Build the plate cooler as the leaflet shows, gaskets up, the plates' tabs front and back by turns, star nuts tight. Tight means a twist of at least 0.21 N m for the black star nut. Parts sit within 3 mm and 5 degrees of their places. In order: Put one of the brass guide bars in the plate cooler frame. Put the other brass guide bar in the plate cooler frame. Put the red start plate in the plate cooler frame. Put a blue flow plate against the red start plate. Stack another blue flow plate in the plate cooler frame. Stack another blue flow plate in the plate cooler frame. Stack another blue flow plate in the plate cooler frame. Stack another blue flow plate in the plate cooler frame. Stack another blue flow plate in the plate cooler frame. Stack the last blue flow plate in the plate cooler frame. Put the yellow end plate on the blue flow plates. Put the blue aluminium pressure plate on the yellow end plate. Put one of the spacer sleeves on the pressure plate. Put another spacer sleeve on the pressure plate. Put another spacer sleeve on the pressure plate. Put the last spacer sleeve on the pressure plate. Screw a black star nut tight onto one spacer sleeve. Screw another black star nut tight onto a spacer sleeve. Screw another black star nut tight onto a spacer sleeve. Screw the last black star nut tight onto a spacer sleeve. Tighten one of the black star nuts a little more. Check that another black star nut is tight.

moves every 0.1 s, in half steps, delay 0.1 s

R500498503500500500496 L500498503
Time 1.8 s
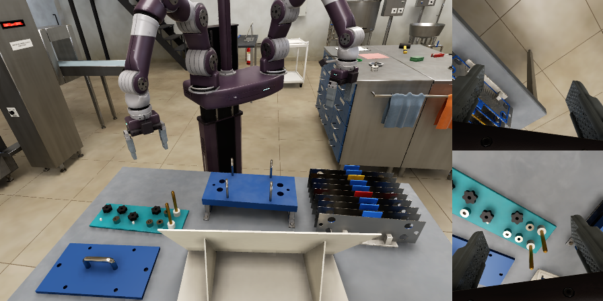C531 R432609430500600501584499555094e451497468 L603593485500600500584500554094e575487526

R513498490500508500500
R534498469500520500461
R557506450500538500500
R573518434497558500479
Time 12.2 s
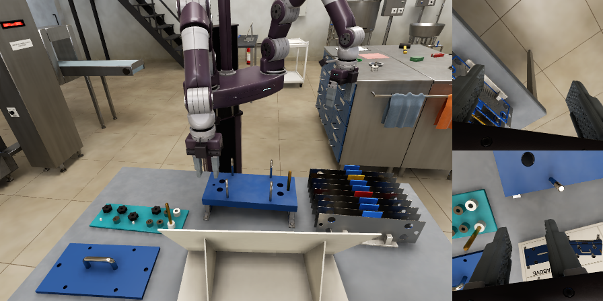C531 R478615404502600501599499485040e474507451 L603593485500600500584500554094e575487526

R379520476
R393544479
R421562485
R455564491
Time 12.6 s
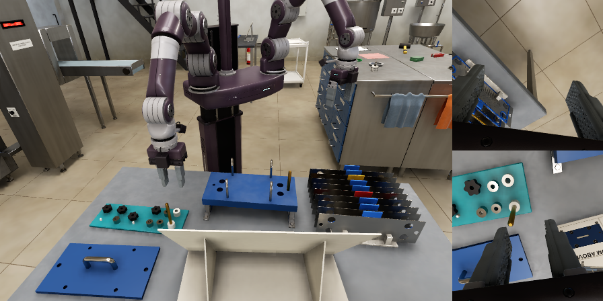C531 R453620398502600501599498485040e461513447 L603593485500600500584500554094e575487526

R482546498
R494520503497500503500
hold
R500498503
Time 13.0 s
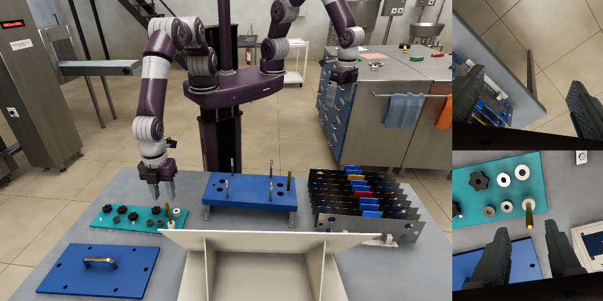C531 R447630397501600501599499485040e457521443 L603593485500600500584500554094e575487526

hold
R501510501
R504530499
R506544500
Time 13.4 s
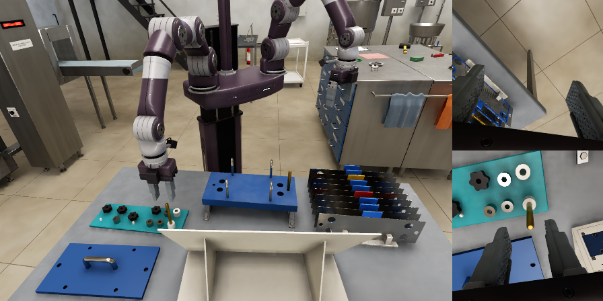C531 R447630397501600500599499485040e457521443 L603593485500600500584500554094e575487526

R504548501
R501536501499500501500
R500520503
R500506503
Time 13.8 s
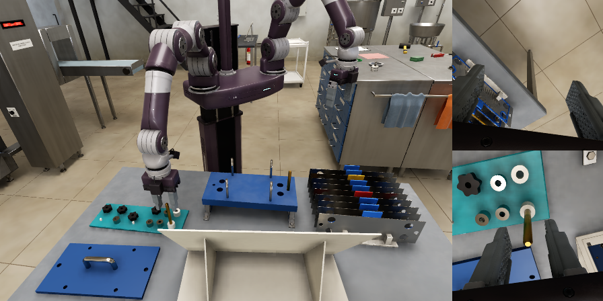C531 R448640396500600500599500485040e457528440 L603593485500600500584500554094e575487526

R501500501
hold
R501498501500500500460
hold
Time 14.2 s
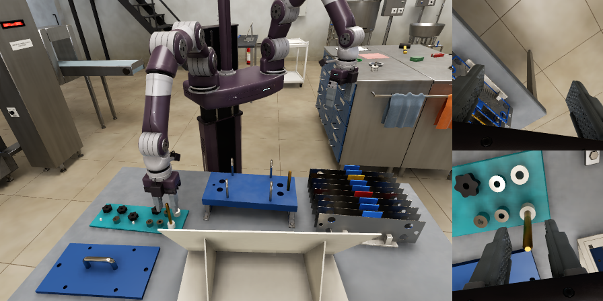C531 R448641396500600500599500485040e457529440 L603593485500600500584500554094e575487526

hold
R500496503
R500494503
R500482503
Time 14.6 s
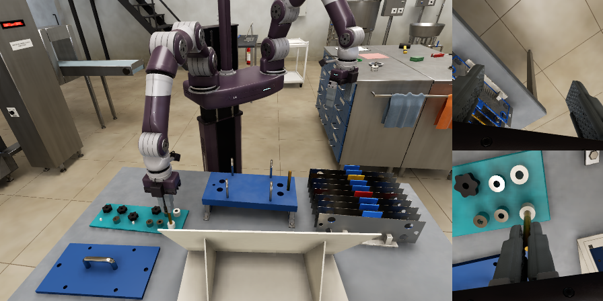C531 R448641396500600500599500485009e457529440 L603593485500600500584500554094e575487526

R500468503
R500460503
R501464504
R501476504
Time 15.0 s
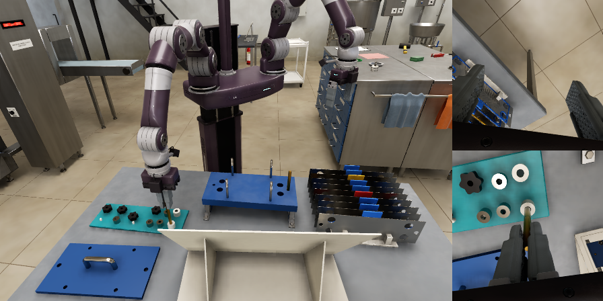C531 R448636396500600500599500485009e457525441 L603593485500600500584500554094e575487526

hold
hold
hold
R500472503
